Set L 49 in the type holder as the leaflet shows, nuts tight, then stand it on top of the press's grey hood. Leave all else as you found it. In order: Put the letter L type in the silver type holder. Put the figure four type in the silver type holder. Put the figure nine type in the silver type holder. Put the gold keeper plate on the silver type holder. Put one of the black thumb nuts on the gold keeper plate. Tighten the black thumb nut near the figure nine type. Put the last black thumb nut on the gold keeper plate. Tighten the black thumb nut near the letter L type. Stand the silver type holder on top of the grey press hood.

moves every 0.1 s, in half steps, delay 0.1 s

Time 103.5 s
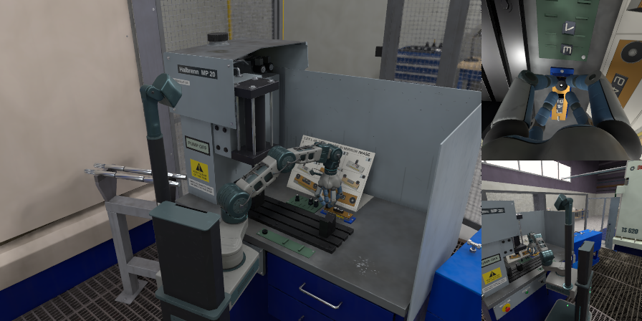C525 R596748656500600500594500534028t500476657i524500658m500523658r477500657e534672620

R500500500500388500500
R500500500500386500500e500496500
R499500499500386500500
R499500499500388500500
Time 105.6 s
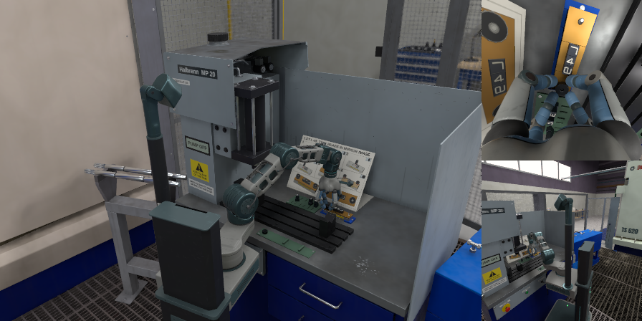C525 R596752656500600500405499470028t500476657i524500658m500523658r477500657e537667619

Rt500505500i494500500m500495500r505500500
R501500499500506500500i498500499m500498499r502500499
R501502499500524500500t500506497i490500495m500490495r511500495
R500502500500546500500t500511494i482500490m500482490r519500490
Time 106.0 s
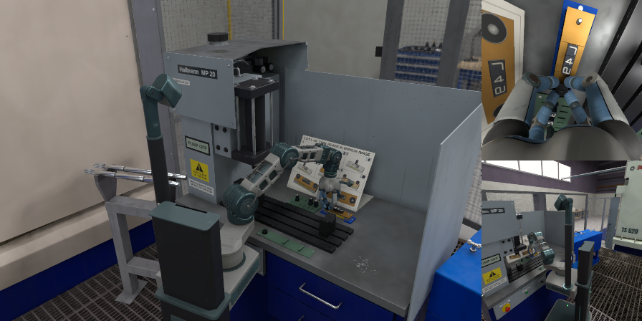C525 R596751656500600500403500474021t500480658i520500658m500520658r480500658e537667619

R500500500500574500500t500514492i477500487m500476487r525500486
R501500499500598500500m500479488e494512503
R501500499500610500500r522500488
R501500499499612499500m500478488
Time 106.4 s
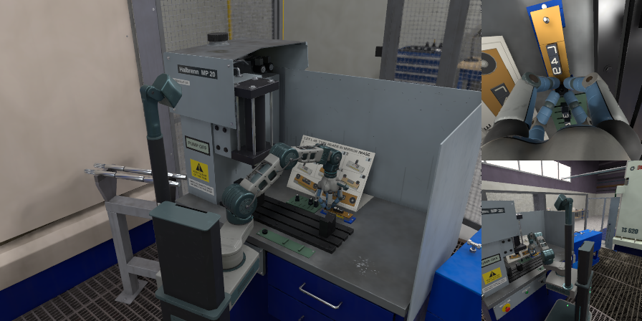C525 R596752656499600500406499533018t500482657i518500657m500518657r482500657e536669619

R503500497497612500500
R503500497499612501500
R503500497500612500500
R503498497499612499500e493512505
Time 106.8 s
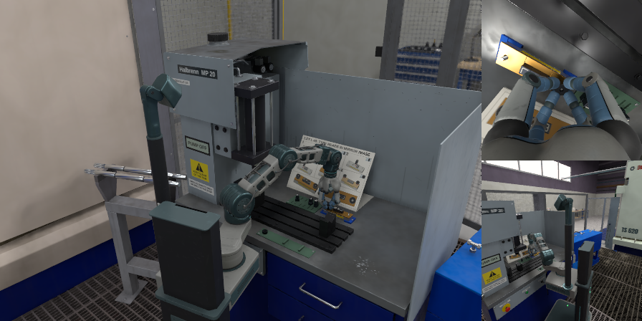C525 R596752656499600500461500592018t500482657i518500657m500518657r482500657e536670619

R501498499500612500500
R501498499500612500500
R501498499499612501500
R501498499499612501500
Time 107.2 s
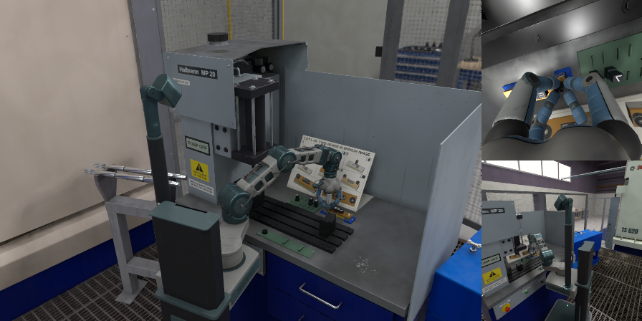C525 R596752656500600500542500591018t500482657i518500657m500518657r482500657e535672620

R501498499500612500500
R501498499500612500500e499512501
R501498499500610500500
R500498497500610500500
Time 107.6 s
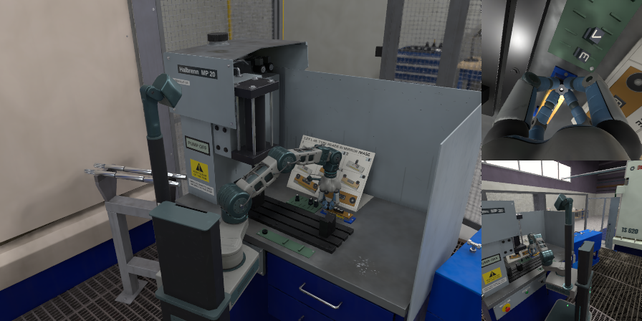C525 R596752656500600500595500530018t500482657i518500657m500518657r482500657e534674620

R500498497500612500500
R501498499499612501500e500508500
R500498500499612501500
R500498500500612500500
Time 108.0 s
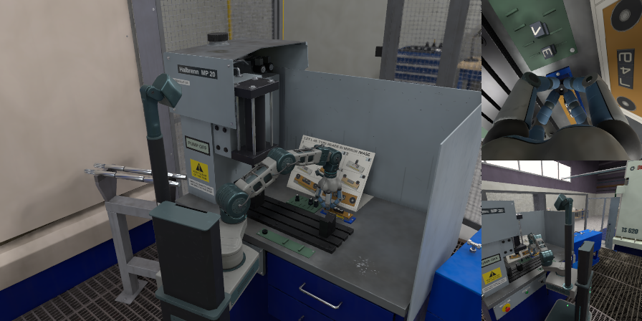C525 R596752656499600500587500451018t500482657i518500657m500518657r481500657e534675621

R500498500500612500500e497512500
R500498500500612500500
R500498500499612499500
R500498500499610499500
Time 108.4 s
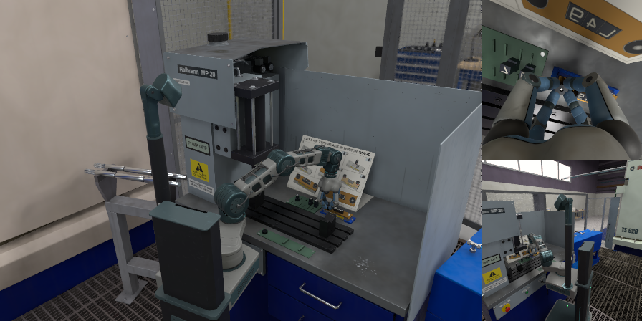C525 R596752656499600500522500402018t500482657i518500657m500518657r481500657e534676621

R500498500500610500500
R500498500500608500500e500508500
R500498500500590500500r523500487
R500498500500564500500
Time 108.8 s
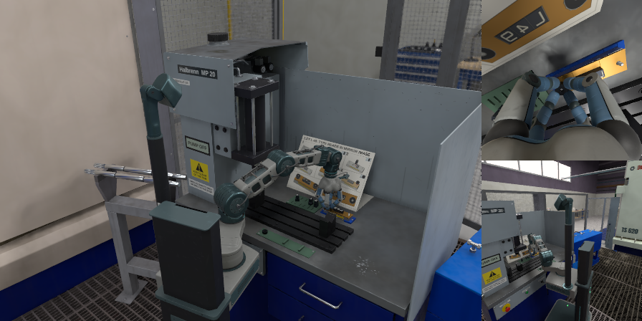C525 R596752656499600500445499416018t500482657i518500657m500518657r481500657e534678621

R500498500500534500500
R500498500500512500500t500508496i485500492m500485492r517500491
Rt500509496i484500492m500484492r518500491
Rt500511495i482500490m500482490r520500489
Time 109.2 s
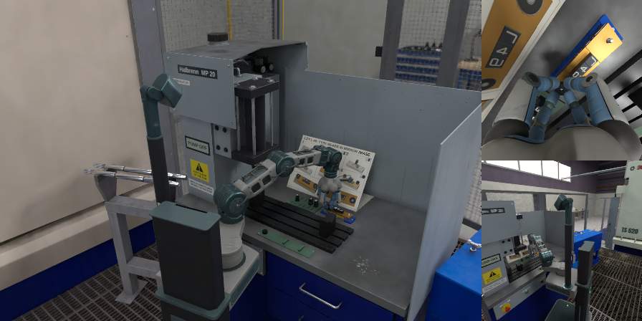C525 R596752656499600499428499430018t500481657i518500657m500518657r481500657e533678621

Rt500512494i480500489m500479489r522500488
Rt500511495i482500490m500482490r520500489
Rt500508496i485500492m500485492r517500491
R500496500
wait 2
Rt500507497i487500494m500487494r515500493
R500494500t500503499i495500498m500494498r506500498
R500486500500484500500t500499500i501500500m500501500r499500500
R500478500500460500500t500497500i503500500m500503500r497500500
R500476500501428501500e501492496
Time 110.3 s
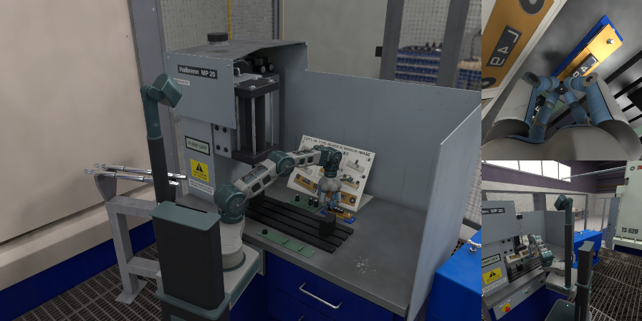C525 R596750656500600499435499424021t500480657i519500658m500520658r480500658e533676621

R499488499501402501500i503500500m500503500r497500500e498498496
R501496499500390500500t500499500i503500500
R500498500500388500500t500499500
R500500500501388501500m500501500
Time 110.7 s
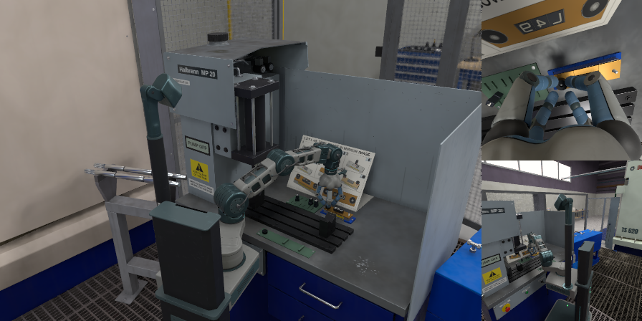C525 R596747656500600500501500400026t500478657i522500657m500523658r477500658e533675621

R499500499501388501500t500499500
R499500499500386500500
R500500500500386500500e500496500
R503500500500388500500
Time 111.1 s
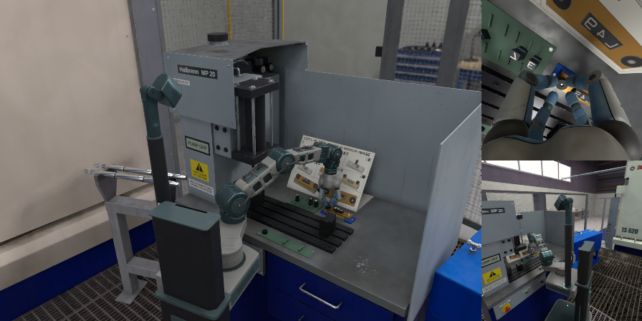C525 R596748656500600500576500435028t500477657i523500657m500523658r477500658e534673620

R500500500500388500500
R497500500501388501500e500498497
R500500500501388501500
R501500499500386500500
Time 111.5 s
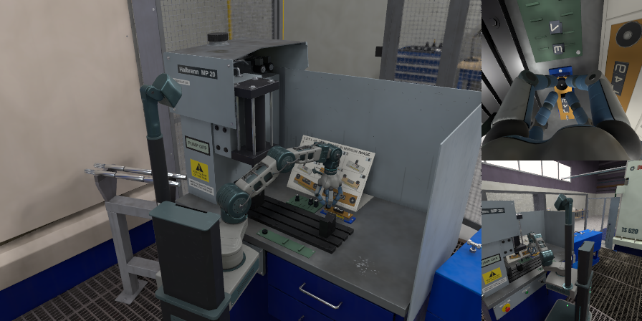C525 R596748656499600500599501512028t500477657i523500657m500523658r477500658e534672620

R500500500500386500500
R500500500500388500500
R500500500500388500500
R500498500500388500500e500498500
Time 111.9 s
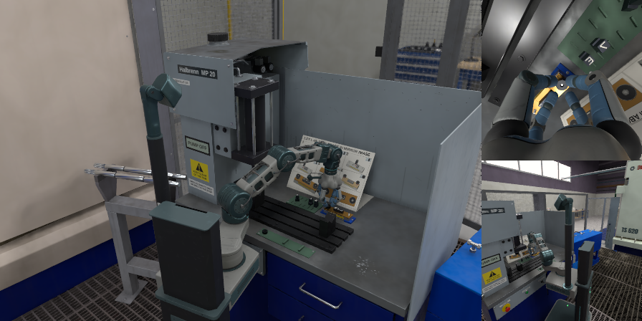C525 R596748656500600500557500582028t500477657i523500657m500523658r477500658e535670620

R499498501500388500500
R499500501500386500500
R501500499500386500500
R501500499500388500500
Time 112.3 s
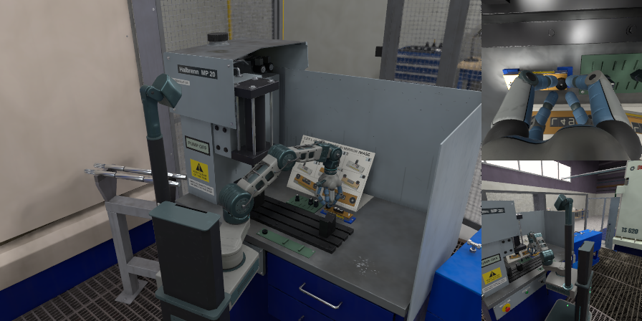C525 R596748656500600500476500597028t500477657i523500657m500523658r477500658e535669619

R499500501500388500500e501496501
R500500500500388500500
R499500499501388501500
R500500500501388501500
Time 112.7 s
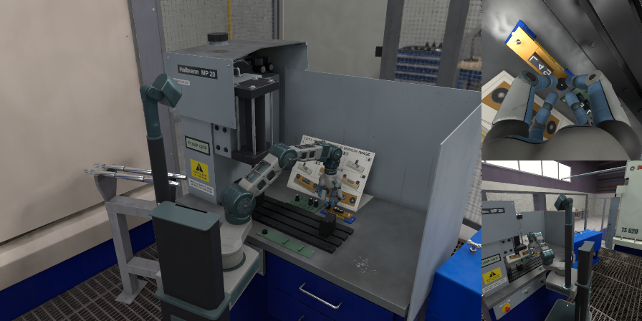C525 R596748656500600500412500547028t500477657i523500657m500523658r477500658e536667619

R500502500500392500500
R499510501500416500500e499502501
R500520500501446499500
R501520499501472499500
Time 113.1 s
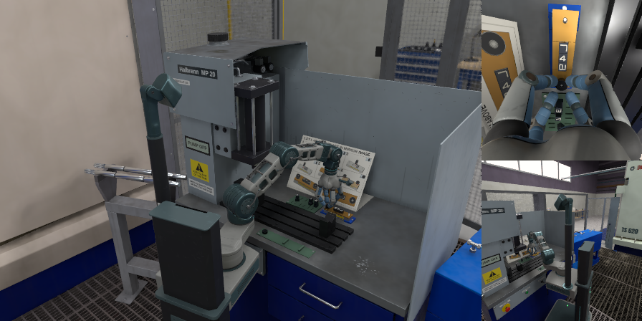C525 R596749656499600500402499479028t500477657i523500657m500523658r477500658e537667619

R501512499
hold
hold
hold
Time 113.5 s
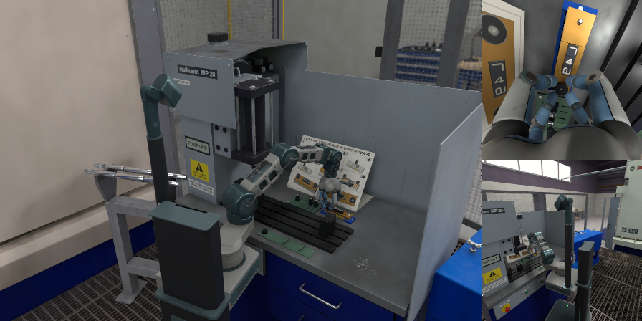C525 R596752656500600500404500472028t500477657i523500657m500523658r477500658e537667619

R500500500500502500500t500504500i495500500m500495500r506500499
hold
R500500500500502500500t500504500i495500500m500495500r506500500
R501500499500506500500t500501500i499500499m500498499r502500499
R501502499500524500500t500505497i491500495m500489495r511500495
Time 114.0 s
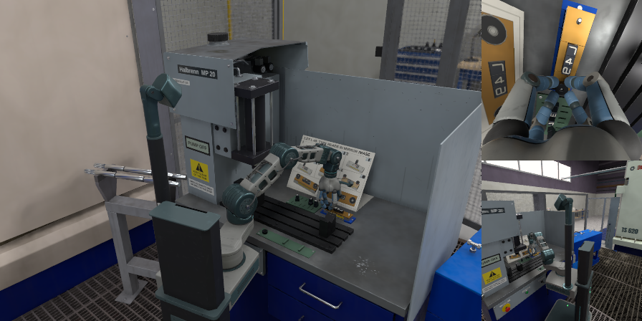C525 R596751656500600500404500473022t500480658i520500658m500521658r479500659e537667619

R501502499500546500500t500511494i482500490m500481490r519500489
R501500499500574500500t500514493i478500488m500477487r524500487
R501500499499598501500r523500487
R501500499499610501500t500512494i480500489
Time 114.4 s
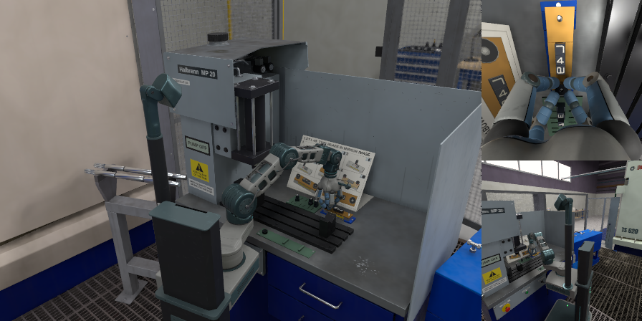C525 R596752656500600500401500515019t500481656i518500656m500519657r481500657e537668619

R501500499499612499500e495510506
R503498497499612499500
R503498497500612500500
R503498497500612500500
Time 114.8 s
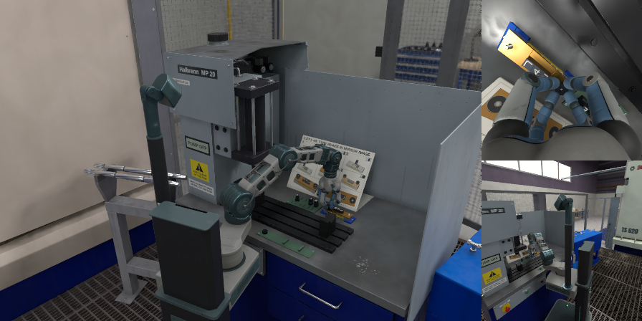C525 R596752656500600500444500583019t500481656i518500656m500519657r481500657e536670619

R503498497499612501500e499512501
R503498497499612501500
R503498497499612499500
R503498497499612499500
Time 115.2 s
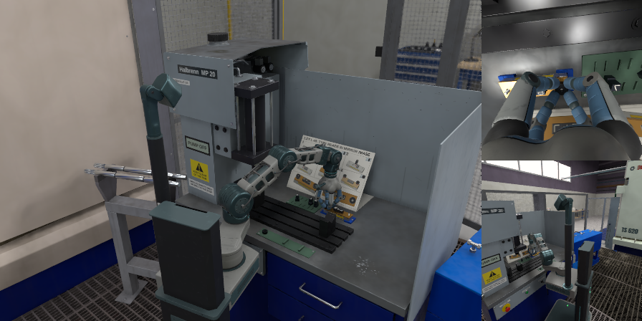C525 R596752656499600500523500597018t500481656i518500657m500519657r481500657e535671620

R503498497500612500500e499512501
R503498497500612500500
R503498497500612500500
R503498497500610500500
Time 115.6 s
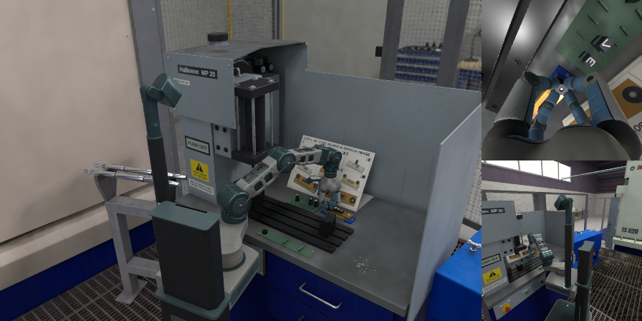C525 R596752656500600500588500548018t500481656i518500657m500518657r481500657e534673620

R500498497500610500500
R500498497500612500500e499510501
R501498499500612500500
R501498499500612500500
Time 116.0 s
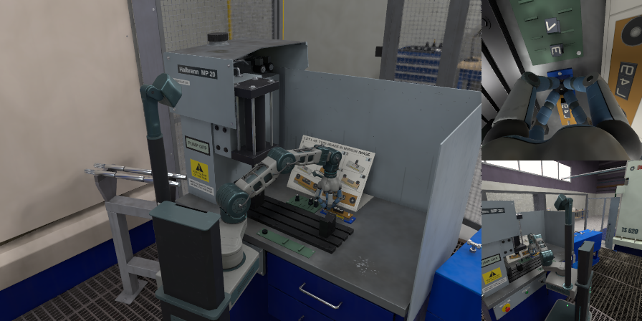C525 R596752656500600500595500468018t500481656i518500656m500518657r481500657e534675621

R501498499500612500500
R501498499500612500500e500510500
R501498499500610500500
R501498499500610500500
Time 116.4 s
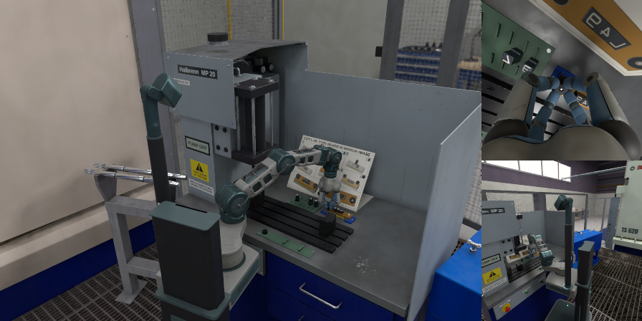C525 R596752656499600499541500409018t500481656i518500656m500518657r481500657e534676621

R501498499500612500500
R501498499499612499500e496506502
R500498500499608499500
R500498500501588499500
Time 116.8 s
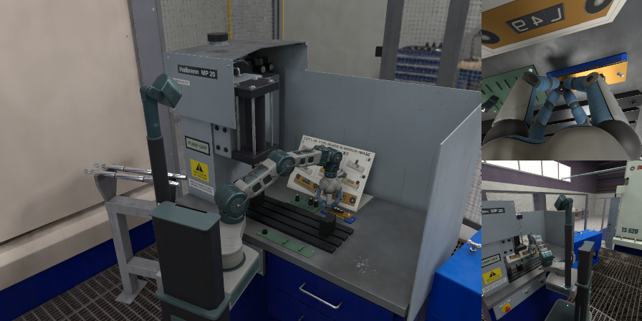C525 R596752656499600499461499408018t500481656i518500656m500518657r481500657e534677621

R501498499501564499500
R501498499500534500500
R503498500500512500500
hold
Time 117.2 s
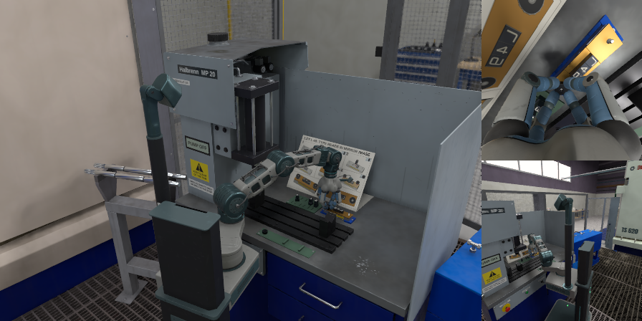C525 R596752656499600499428499430018t500481656i518500656m500518657r481500657e534677621

hold
Rt500506497i490500495m500489495r512500494
R501496499t500501500i499500500m500501500r499500500
R501486499500484500500t500498500i502500500m500502500r498500500
R501478499500460500500t500498500m500502500
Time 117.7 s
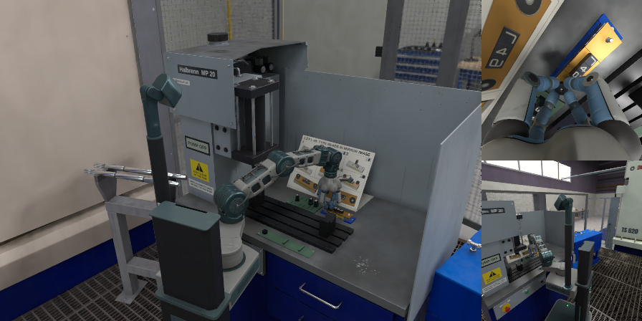C525 R596752656500600500429499430021t500480657i518500657m500520657r479500658e534677621

R500478500501428501500r500500499e498496496
R499486501501402501500i502500500m500502500r499500500
R499494501500392500500t500499501i503500501m500502500r498500500
R499498501500390500500t500498501
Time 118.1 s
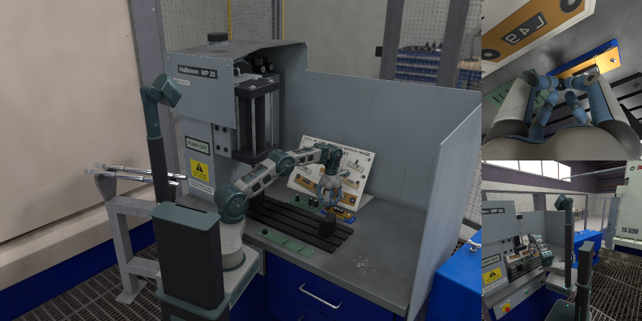C525 R596747656500600500479500402024t500479657i520500657m500522657r478500657e533675621

R500500500501388501500
R500500500501388501500i502500500e503496497
R500500500500390500500
R499500501500390500500i501500500
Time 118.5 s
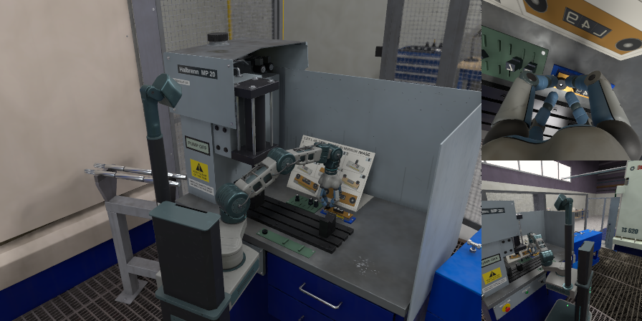C525 R596747656499600500558500418027t500477657i523500657m500523657r477500657e534674620

R500500500500390500500
R501500499501390501500e503498497
R499500499501390501500
R500500500500390500500
